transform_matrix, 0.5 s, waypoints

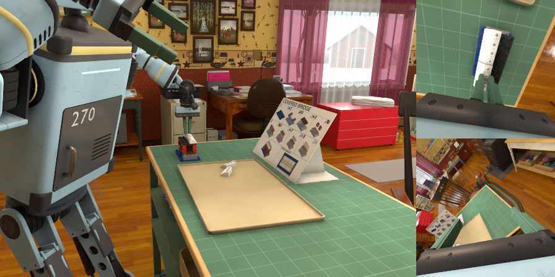R 457 -255 511, 74 40 -54, 20 -90 -39, 110. L 114 665 112, 0 0 -100, -85 -53 0, 9. Base. Camera 692 -797 501, -30 92 -26, 95 31 0
right matrix: 0.641 0.197 0.741 0.457 -0.180 -0.901 0.395 -0.255 0.746 -0.387 -0.542 0.511; gripper: 0.110
left matrix: 0.529 -0.848 -0.001 0.114 -0.848 -0.529 -0.005 0.665 0.003 0.003 -1.000 0.112; gripper: 0.009
base: 0.000 0.000 0.000

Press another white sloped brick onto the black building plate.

right matrix: 0.642 0.195 0.741 0.458 -0.181 -0.901 0.393 -0.254 0.745 -0.387 -0.544 0.511
left matrix: 0.531 -0.847 0.001 0.114 -0.847 -0.531 -0.012 0.664 0.011 0.006 -1.000 0.098; gripper: 0.000
